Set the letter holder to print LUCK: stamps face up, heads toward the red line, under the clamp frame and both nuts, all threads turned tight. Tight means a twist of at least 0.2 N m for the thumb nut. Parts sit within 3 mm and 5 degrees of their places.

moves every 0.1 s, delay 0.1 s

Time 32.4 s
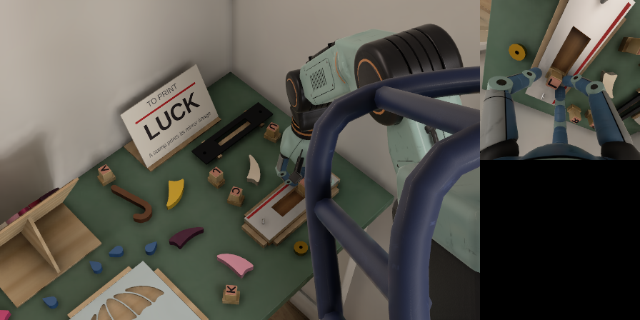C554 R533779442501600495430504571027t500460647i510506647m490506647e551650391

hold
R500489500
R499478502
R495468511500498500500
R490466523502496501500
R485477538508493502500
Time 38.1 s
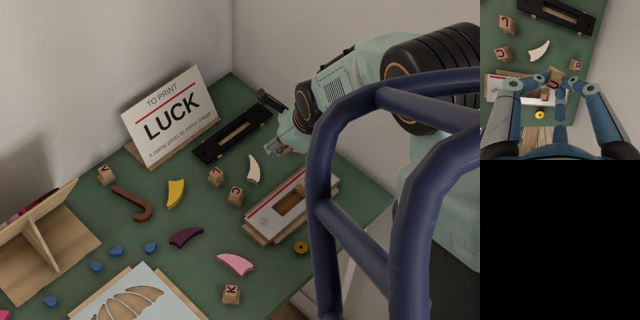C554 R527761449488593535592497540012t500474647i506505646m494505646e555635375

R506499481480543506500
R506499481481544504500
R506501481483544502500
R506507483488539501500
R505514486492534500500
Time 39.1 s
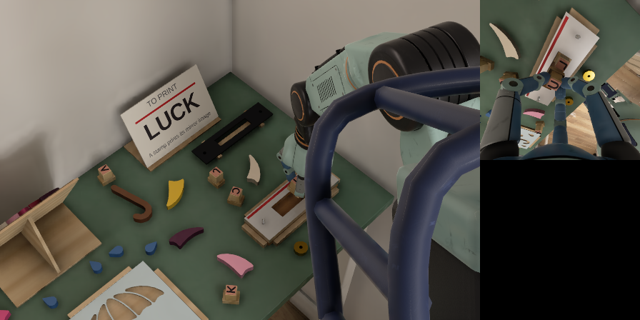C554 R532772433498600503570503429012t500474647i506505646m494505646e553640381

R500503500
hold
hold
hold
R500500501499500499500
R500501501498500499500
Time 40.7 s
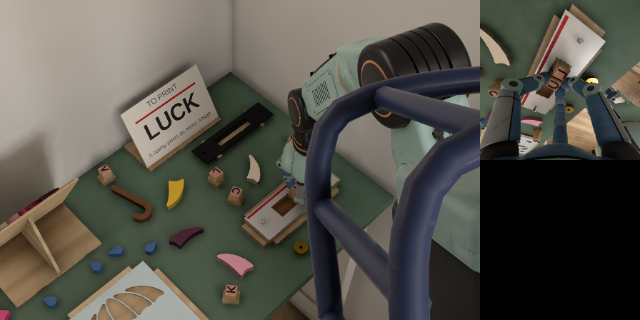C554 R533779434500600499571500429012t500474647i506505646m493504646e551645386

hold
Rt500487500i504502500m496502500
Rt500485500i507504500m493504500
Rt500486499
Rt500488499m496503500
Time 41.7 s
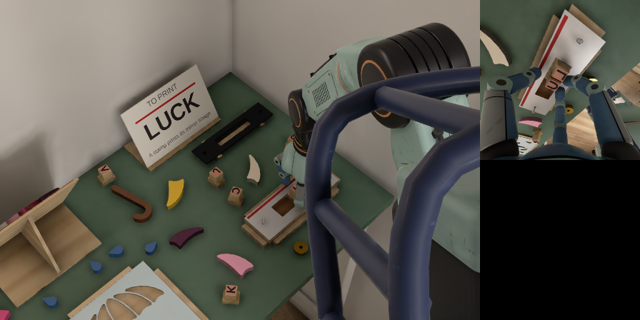C554 R533779434500600500570500429028t500459647i511507647m489507647e551645386

hold
hold
R500491500
R499481500
R492471500500497500500
R483468500500493500500
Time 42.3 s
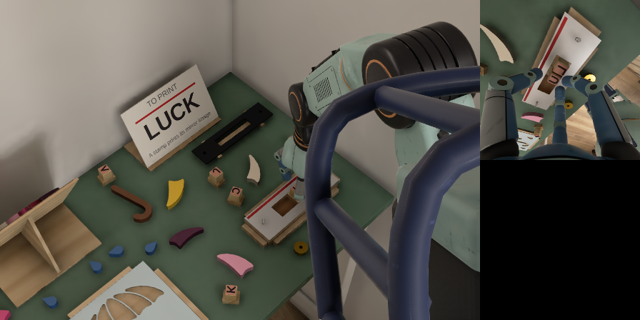C554 R533774434500600500571500429026t500461647i510506647m489506647e552643384

R470477501503487501500
R460490501507482502500
R455498501509480503500
R455502501508480504500
R464510501502484501500
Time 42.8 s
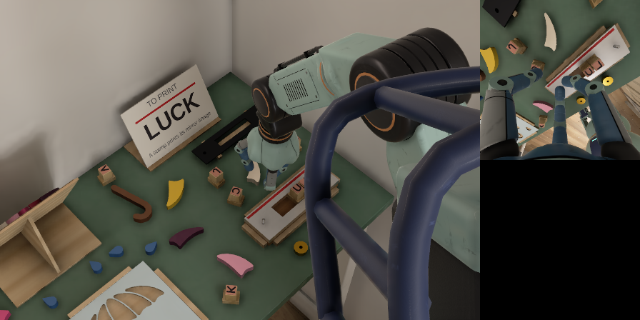C554 R514766435495599509588508453026t500460647i510506647m489506647e548639377

R474518502496489497500
R485519502493494496500
R494516501493498496500
R499508500496499498500
hold
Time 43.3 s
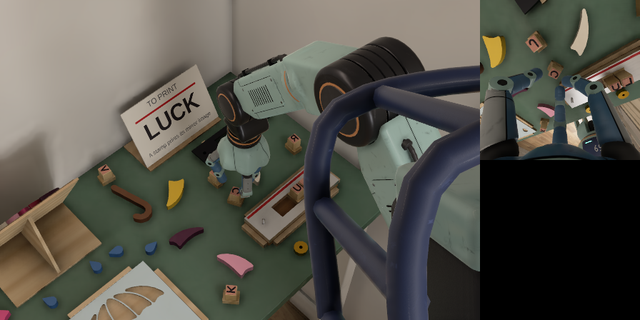C554 R504774435500600501594500466026t500460647i510506647m489506647e539648383

R501500500500500500500
hold
R500502500
R500509500
R500516500
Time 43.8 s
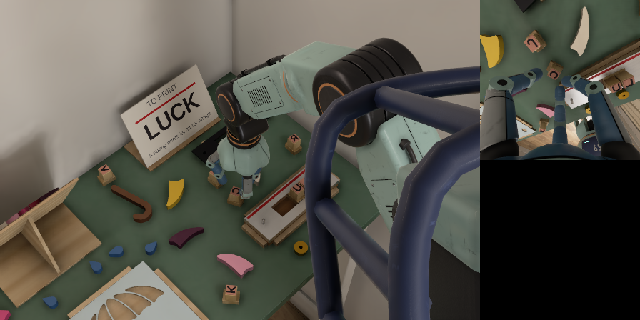C554 R504774435500600500594500466026t500460647i510506647m489506647e539649383

R500519501
R500517500
R500509500
R500503500
hold
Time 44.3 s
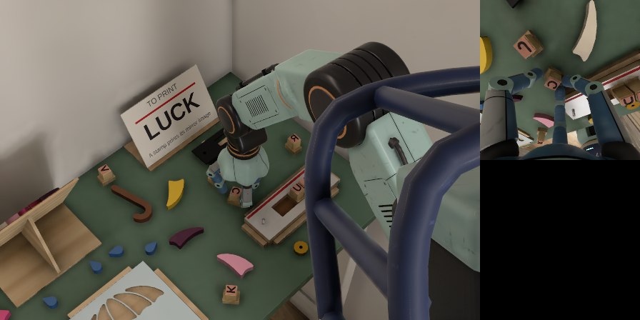C554 R504782435500600500594500466026t500460647i510506647m489506647e537654386

hold
Rt500515500i495497499m505497499
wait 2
Rt500506500i497498499m503498499
Rt500508499i496496498m505497498
Rt500511497i495495496m507495496
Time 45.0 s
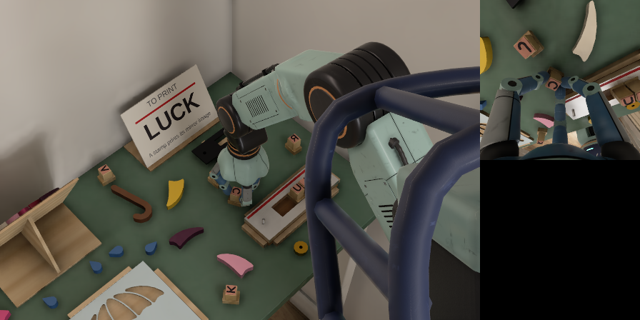C554 R504782435500600500594500466014t500472647i507505647m493505647e537654386

Rt500513496i493493495m508493495
Rt500515494i492492493m509492493
Rt500516493i491491493m510490492
Rt500517492i491490492m510489492
hold
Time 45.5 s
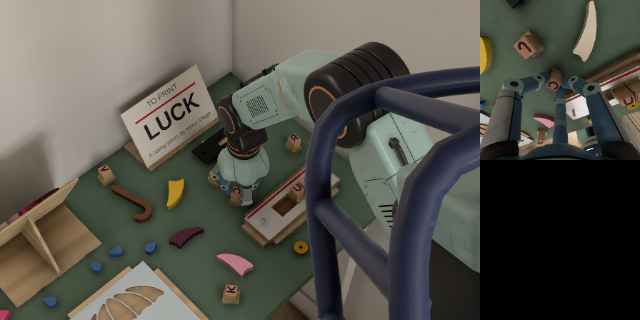C554 R504782435500600500594500466012t500474647i507505646m494505646e537654386

hold
R500490500
R501477499
R506463498500503500500
R513456497500507500500
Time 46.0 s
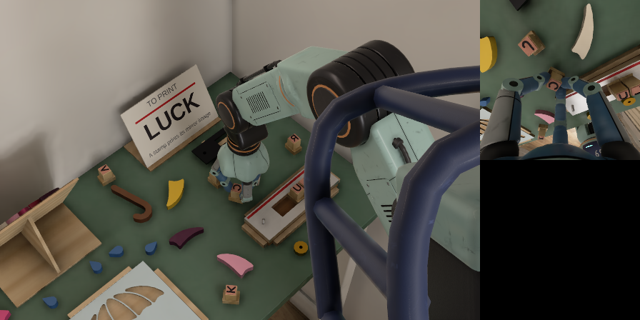C554 R504777435500600500594500466012t500474647i507505646m494505646e538651385

R527466494500515501500
R540482491500522501500
R544495490500524502500
R540505491500522501500
R528518493500516500500
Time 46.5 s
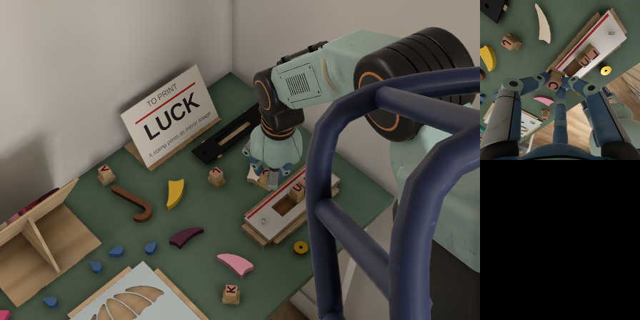C554 R520763431497600502580503440012t500474647i507505646m494505646e550638376

R516527496500509500500
R507526499500504500500
R502519500
R500510500
hold
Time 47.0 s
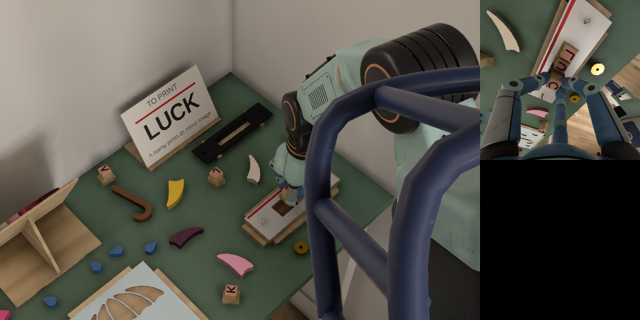C554 R529774429497600502568503427012t500474647i507505646m494505646e551641381

hold
R500501500
R500502501499500500500
R500502501498500499500
R500503501498500499500
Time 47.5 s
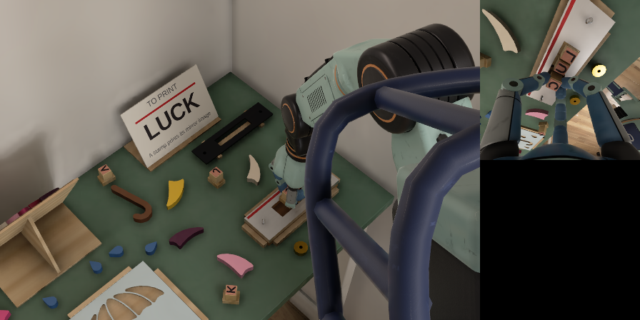C554 R529776429498600501569502427012t500474647i507505646m494505646e550642382

R500505501
R501505501
R501505501
R501505501
R501505501
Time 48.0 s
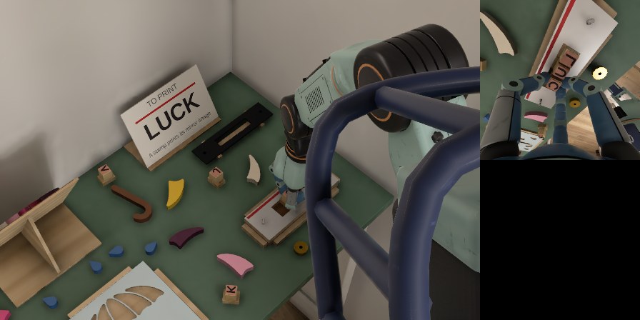C554 R529778430498600500569501427012t500474647i507505646m494505646e550643383

R501503500
hold
hold
Rt500485500i506503500m494503500
Rt500487499i507504500m493504500
Rt500488498i507504500m493504500
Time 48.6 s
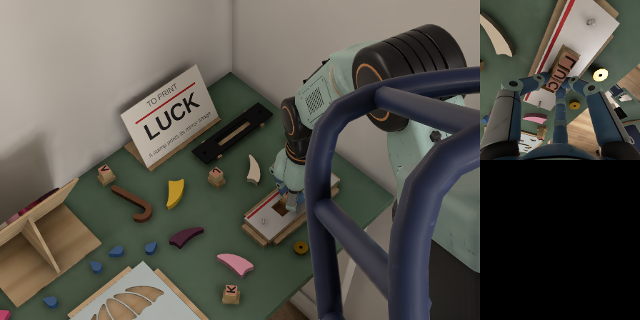C554 R529779430498600500569501427013t500473647i507505645m494505646e549644384

Rt500488499i503502501
Rt500496501i499499501m500500501
Rt500500501i497498501m502498501
hold
Rt500503500
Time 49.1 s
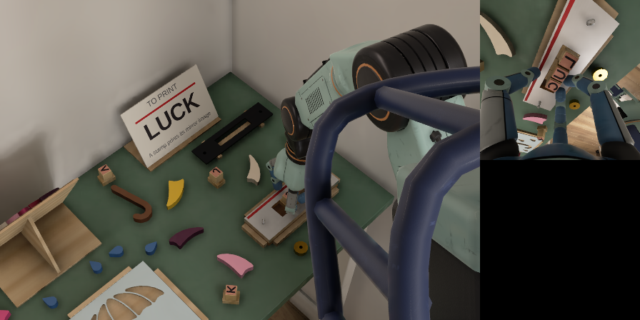C554 R529779430498600500569501427031t500458646i512507646m488508646e549644384

hold
hold
hold
R500491500
R499480499
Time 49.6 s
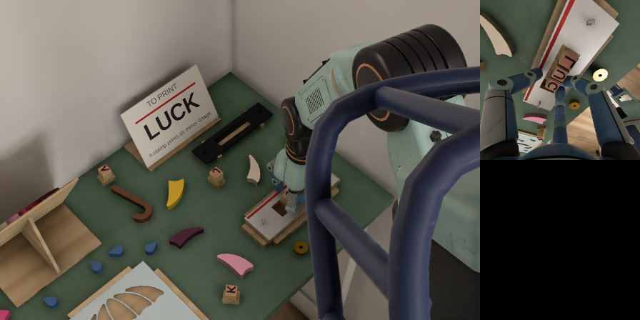C554 R529779430498600500569501427026t500461646i510506646m490506647e550643383

R496469493500497500500
R491464485500493500500
R484473472503488501500
R479488461506483502500
R475496454509480504500
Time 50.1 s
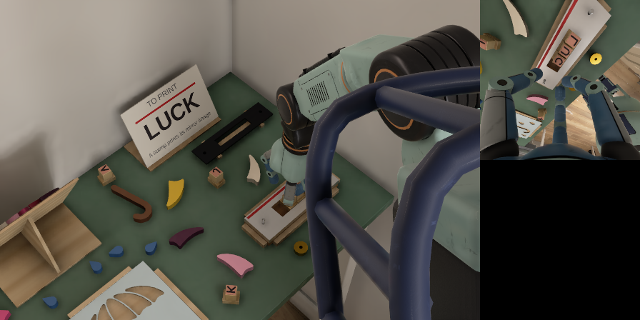C554 R525765423497600502576503435026t500461646i510506646m490506647e552635373

R474499453510480505500
R474500453508480505500
R474501453504480504500
R474502455500480500500
R474504458496481496500
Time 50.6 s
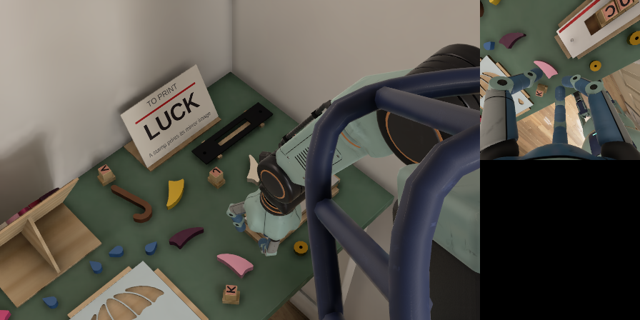C554 R510764396486598513595517472026t500461646i510506646m490506647e550627356

R479514468493486493500
R485524479492490491500
R492524489493494492500
R496517496495498494500
R499508499
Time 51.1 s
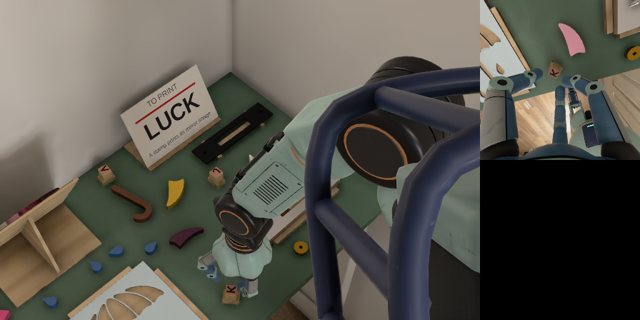C554 R502772383498600501600502491026t500461646i510506646m490506647e538634359

R500503500
hold
hold
R500509500
R501517500
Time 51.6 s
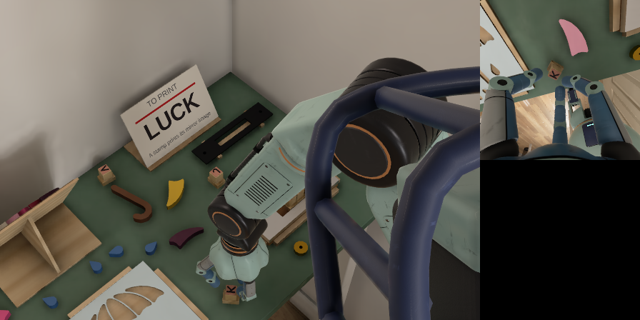C554 R502774383500600500600500491026t500461646i510506646m490506647e537634360

R501518500
R500515500
R500509500
hold
hold
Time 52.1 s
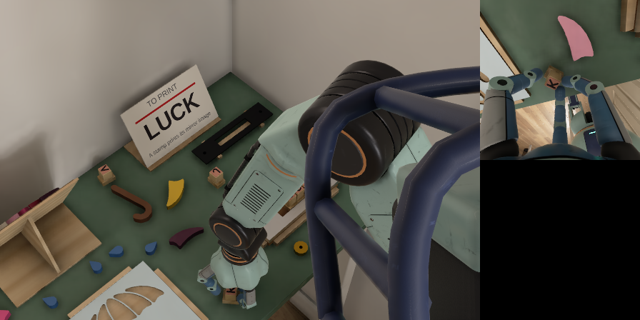C554 R502782383500600500600500491026t500461646i510506646m490506647e533639363

hold
Rt500515500i495497499m505497499
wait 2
Rt500506500m503498499
Rt500508499i496496498m504496498
Rt500511498i494494497m506494497
Rt500513496i493493495m508493495
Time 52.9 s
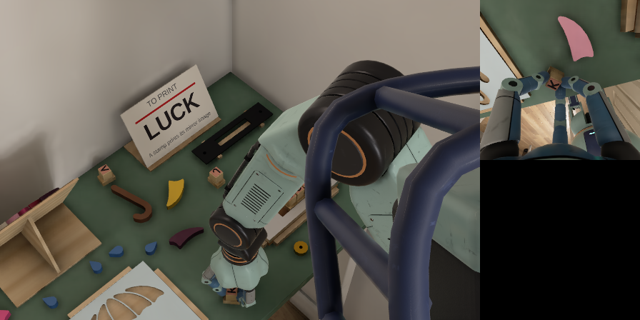C554 R502781383499600500600501491013t500473648i507505647m493505647e533639363

Rt500514495i492491494m509491494
Rt500515493i491490492m510490492
Rt500516492i490489492m509489492
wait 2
R500491500
R500479500
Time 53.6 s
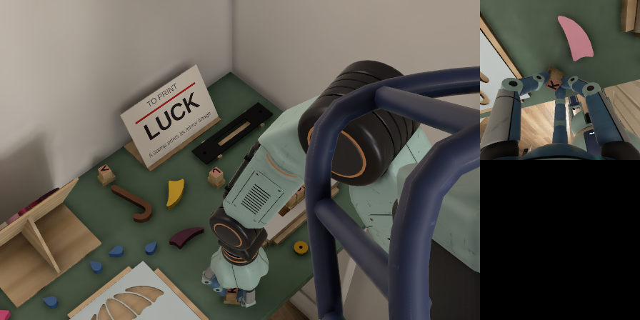C554 R502782383499600500600501491012t500474647i506504646m494504646e533639363

R501465502500497500500
R503457505500492500500
R505462512502481501500
R508474520504469502500
R511487525507463504500
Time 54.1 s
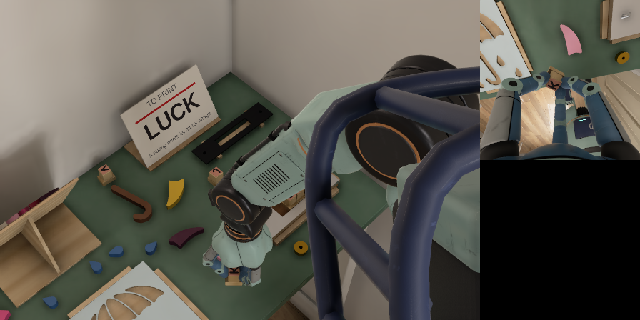C554 R503764386498600501600502506012t500474647i506504646m494504646e544629356

R511496526511460506500
R512500526514459505500
R512500527517459503500
R511500526516460499500
R511500526515460495500
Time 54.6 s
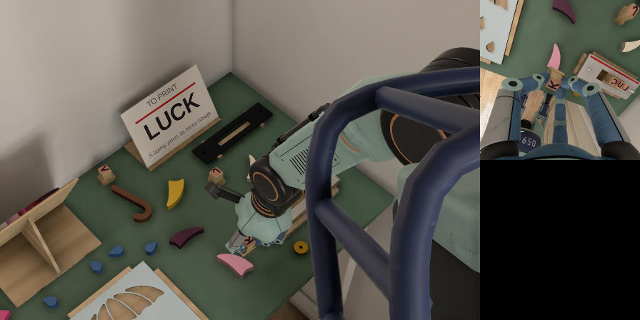C554 R510761401483597518565497576012t500474647i506504646m494504646e552626356

R511500527511461491500
R511500528506461488500
R510500528501460485500
R510500529496459484500
R510500528492460485500
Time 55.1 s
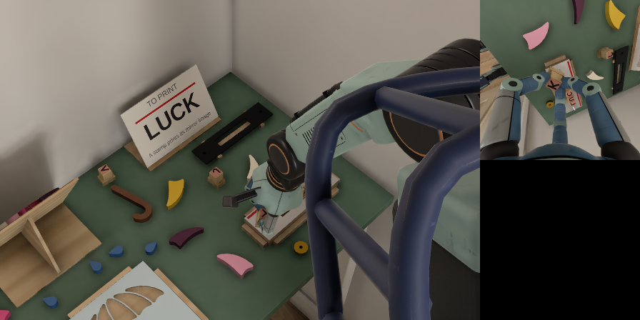C554 R515761415486597518501482598012t500474647i506504646m494504646e552629362

R509501528490460486500
R508507525492464490500
R507515520494470494500
R505524512496481497500
R502528506499491499500
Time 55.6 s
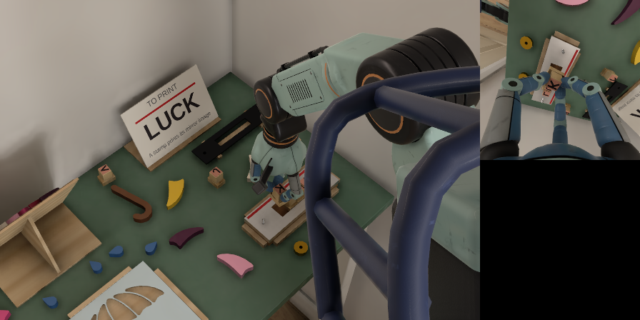C554 R520764428501600499436502577012t500474647i506504646m494504646e548638376

R500524502
R500517500
R500508500
hold
R500500500
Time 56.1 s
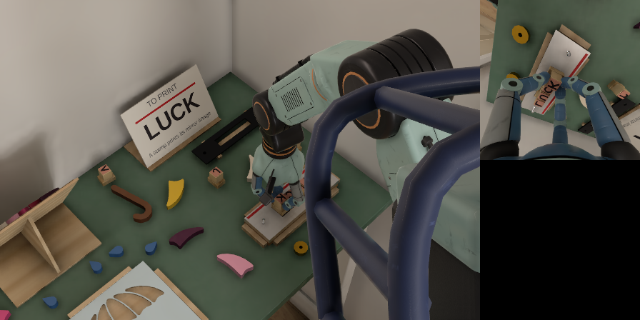C554 R520775429502600498430503572012t500474647i506504646m494504646e545644382

hold
hold
R501501501500500501500
R502502502500500502500
R502504501
R501505500
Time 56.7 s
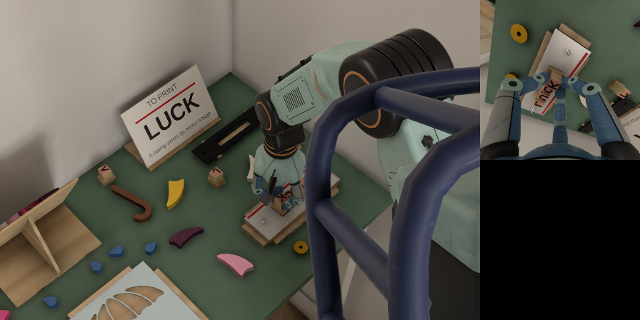C554 R521775430501600498431502572012t500474647i506504646m494504646e546644382

R500505500
R500505500
R500506500
R500505500
R500503500
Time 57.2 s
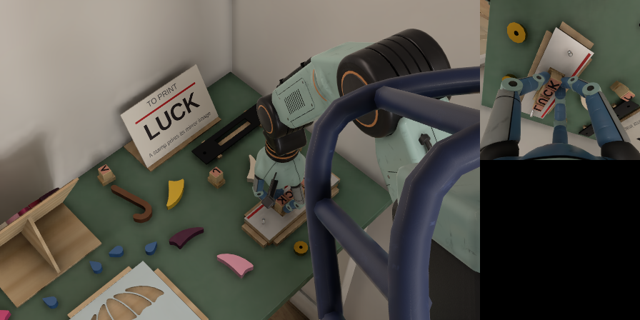C554 R521778430500600498431502572012t500474647i506504646m494504646e545646384

hold
hold
Rt500487500i504502500m496502500
Rt500485500i507504500m493504500
Rt500486499
